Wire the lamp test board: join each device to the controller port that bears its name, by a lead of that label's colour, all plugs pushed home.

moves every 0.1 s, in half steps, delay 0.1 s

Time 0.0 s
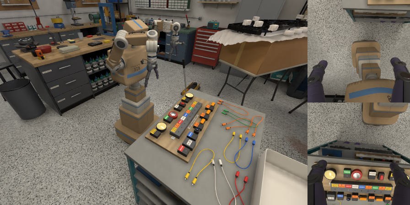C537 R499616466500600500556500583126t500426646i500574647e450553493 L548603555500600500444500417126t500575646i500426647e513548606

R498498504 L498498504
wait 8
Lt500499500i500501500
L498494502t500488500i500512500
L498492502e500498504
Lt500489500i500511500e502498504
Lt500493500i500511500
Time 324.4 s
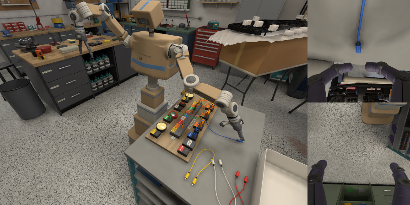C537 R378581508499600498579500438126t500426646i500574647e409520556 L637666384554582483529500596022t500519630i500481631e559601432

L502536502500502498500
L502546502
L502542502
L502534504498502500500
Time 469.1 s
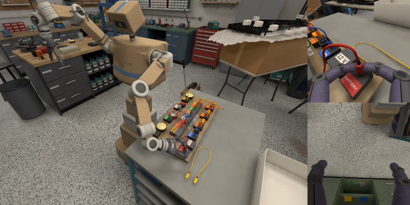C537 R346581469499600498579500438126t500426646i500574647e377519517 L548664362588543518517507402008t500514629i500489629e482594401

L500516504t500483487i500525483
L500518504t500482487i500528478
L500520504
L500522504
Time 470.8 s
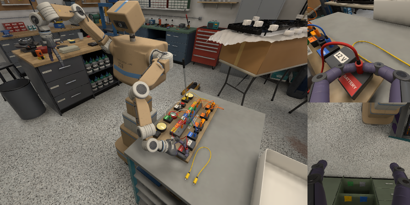C537 R346581468499600498579500438126t500426646i500574647e377519517 L548666362588543518516508402008t500514629i500490629e482596401

Lt500505500i500494500
Lt500506500i500492500
Li500494501
Lt500501501
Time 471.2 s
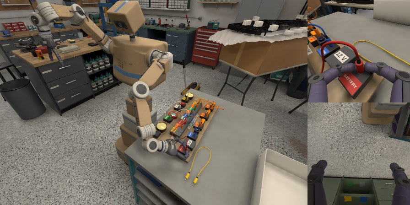C537 R346581468499600498579500438126t500426646i500574647e377519517 L548666362588544518516508402019t500519629i500484630e482596401

hold
L500496502
L498496502t500499500
L498494502
L492492501
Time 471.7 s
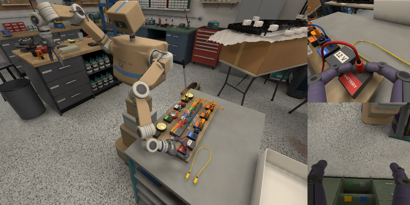C537 R346581468499600498579500438126t500426646i500574647e377519517 L548666362588544518516508402023t500520630i500481631e482596401

L478480498
L463466492
L455446476496500502500
L460436462491500507500
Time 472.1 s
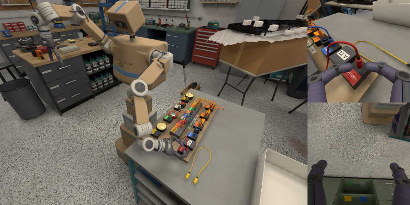C537 R346581468499600498579500438126t500426646i500574647e377519517 L542662360588544518516508402022t500520630i500481631e481593402

L482444458474500521500
L504456459459498534500
L519466466452496543500
L521474470453494547500e521406492
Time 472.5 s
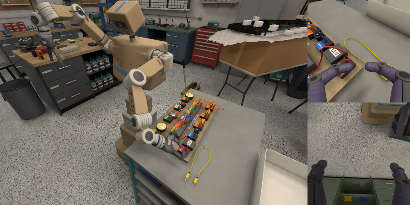C537 R346581468499600498579500438126t500426646i500574647e377519517 L540652350576564505518487403022t500520630i500481631e479574400

L523480468455492549500e535418488
L521488468457490551500e545436485
L521494470461488552500
L521498472463486554500
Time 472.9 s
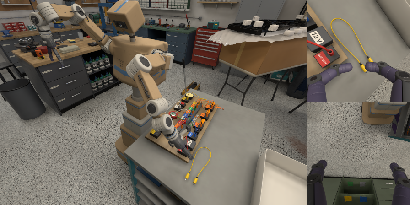C537 R346581468499600498579500438126t500426646i500574647e377519517 L543650343553584488531468411022t500520630i500481631e485561399

L523502471466484556500
L521506472469484555500
L521510472472484559500
L521514472476484559500
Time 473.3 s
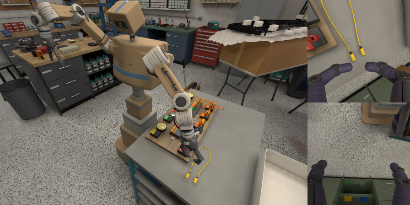C537 R346581468499600498579500438126t500426646i500574647e377519517 L547652337520594472554465423022t500520630i500481631e504551394

L521520472478484563500
L519526472482484562500
L519534472486486564500
L517540474490488559500
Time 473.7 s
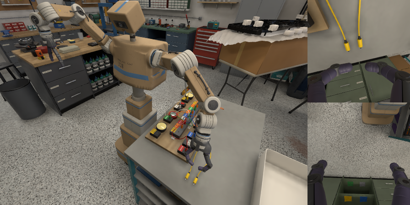C537 R346581468499600498579500438126t500426646i500574647e377519517 L550657330483590459575484435022t500520630i500481631e534554392

L518540482492492537500e582598514
L513538493495496515500e522584500
L500522502e493548495
Re503502494 L496508504e496524496
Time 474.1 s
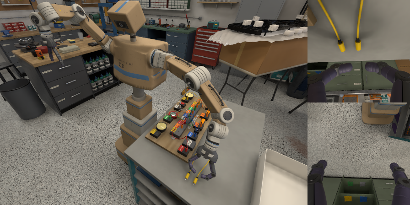C537 R346581468499600498579500438126t500426646i500574647e376520517 L552666326466582454580500439022t500520630i500481631e551574394

hold
hold
hold
L500498504
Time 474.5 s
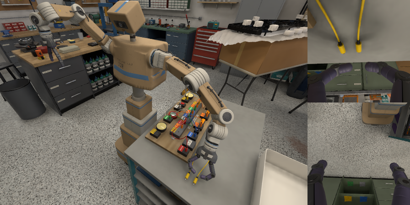C537 R346581468498600498579500438126t500426646i500574647e377520517 L552666326465582454580500439022t500520630i500481631e551575394

L503514508
L507532513
L510542515
L507540513
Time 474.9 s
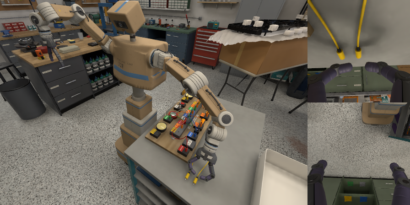C537 R346581468499600498579500438126t500426646i500574647e377520517 L553672327466582454579499439022t500520630i500481631e550582394

L503534510500500502500
L498528504
L491516495500500500500
L487506489
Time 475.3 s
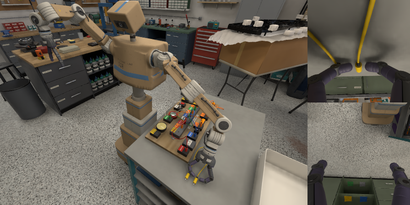C537 R346581468499600498579500438126t500426646i500574647e377520517 L554679327465582455579500439022t500520630i500481631e550591395

L489500491
L494500499
hold
L498498502
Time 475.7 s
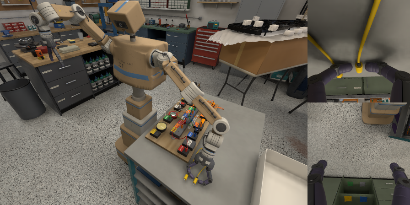C537 R346581468499600498579500438126t500426646i500574647e377520517 L552679326465582455579500439022t500519630i500481630e550595396

Li500500501
hold
Lt500496501i500505501
hold
Lt500496500i500505500
